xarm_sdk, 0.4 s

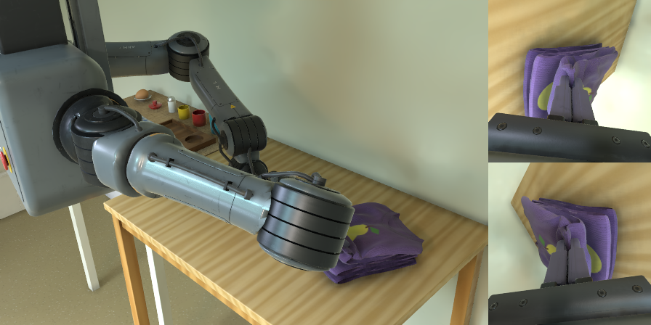R 458 -296 83, 71 -2 -70, -69 13 -71, 7. L 479 -190 83, 67 -23 -70, 70 -13 71, 6. Base. Camera -162 -980 777, 45 76 -47, 85 -53 -5
right.set_servo_cartesian([458.2, -296.4, 83.4, -134.6, 4.3, -96.0])
right.set_gripper_position(59)
left.set_servo_cartesian([478.7, -190.1, 82.6, 134.9, 4.2, 75.0])
left.set_gripper_position(53)
base.move(0.0, 0.0, 0.0)

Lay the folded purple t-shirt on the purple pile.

right.set_servo_cartesian([453.0, -293.0, 77.0, -134.6, 4.3, -93.9])
right.set_gripper_position(36)
left.set_servo_cartesian([468.2, -186.5, 76.1, 134.9, 4.3, 77.8])
left.set_gripper_position(44)
base.move(0.2, -0.2, 0.0)
